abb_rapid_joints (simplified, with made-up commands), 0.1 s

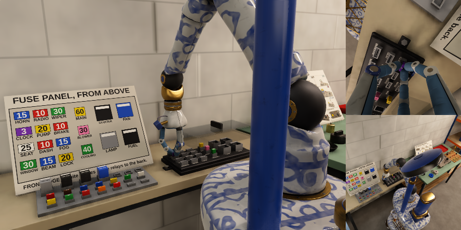R joints -28 29 -8 115 6 36 5, 446 149 49, 0 -1 -100, 98 19 0, 6, tips 0 -14 146, 8 6 145, -7 6 145. Torso joints 524. Base. Camera -384 394 376, 94 -27 -22, -29 -96 -3
MoveAbsJ [-28.2,29.2,-8.4,115.1,6.4,36.5,4.8], v10, fine, tool0;
g_MoveTo 6.3;
Set_thumb [0.0,-13.7,145.7];
Set_index [8.3,6.2,144.6];
Set_middle [-7.0,6.3,144.8];
Set_torso [523.8];
Set_base [0.0,0.0,0.0];

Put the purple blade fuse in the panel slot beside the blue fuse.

MoveAbsJ [-30.2,26.4,-8.8,115.0,5.7,39.2,7.1], v150, fine, tool0;
g_MoveTo 18.7;
Set_thumb [0.0,-20.2,145.7];
Set_index [14.7,9.6,145.1];
Set_middle [-15.5,9.7,145.2];
Set_base [0.1,0.1,0.0];
